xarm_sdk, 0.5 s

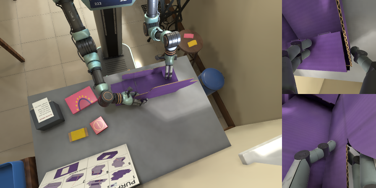R 614 58 37, 6 90 -42, 91 12 39, 0, tips 0 5 138, 12 26 147, -12 13 146. L 495 257 60, 32 6 -94, -89 37 -28, 80, tips 0 53 145, 12 -42 146, -12 -47 146. Base. Camera 850 -122 895, -28 19 -94, 29 95 11
right.set_servo_cartesian([613.7, 58.0, 37.3, 137.1, -54.7, 134.8])
right.set_gripper_position(0)
right.move_thumb(0.0, 5.2, 138.4)
right.move_index(11.5, 26.2, 147.1)
right.move_middle(-11.5, 13.2, 146.3)
left.set_servo_cartesian([494.9, 256.9, 60.0, -163.5, 10.1, -109.4])
left.set_gripper_position(540)
left.move_thumb(0.0, 52.7, 145.2)
left.move_index(11.5, -42.1, 146.3)
left.move_middle(-11.5, -47.1, 146.4)
base.move(0.0, 0.0, 0.0)

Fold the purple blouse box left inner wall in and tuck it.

right.set_servo_cartesian([609.2, 54.8, 19.1, 140.3, -55.1, 132.7])
right.move_thumb(0.0, 19.8, 128.4)
right.move_index(11.5, -2.5, 137.0)
right.move_middle(-11.5, -11.0, 134.8)
left.set_servo_cartesian([494.1, 258.2, 58.1, -164.0, 10.1, -109.5])
left.set_gripper_position(180)
left.move_thumb(0.0, 20.6, 141.3)
left.move_index(11.5, -20.7, 143.2)
left.move_middle(-11.5, -24.6, 144.4)
base.move(0.1, 0.0, 0.0)
